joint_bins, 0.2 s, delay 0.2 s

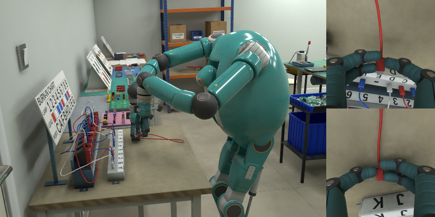R joints 86 18 -84 66 82 -74 -12, 495 29 -1, 3 0 -100, 20 98 1, 6, tips 0 -14 129, 12 6 130, -12 11 130. L joints 57 47 -43 103 62 -101 -23, 476 197 80, 11 3 -99, -22 98 0, 7, tips 0 14 129, 12 -7 130, -12 -13 130. Torso joints 481. Base. Camera 535 1513 587, -11 -95 -29, -99 13 -4

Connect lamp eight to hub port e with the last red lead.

129 129 129 130 129 126 129 0 128 128 128 128 128 128 128 127 128 128 128 128 128 128 128 128 0 128 128 128 128 128 128 128 128 128 128 128 128 128
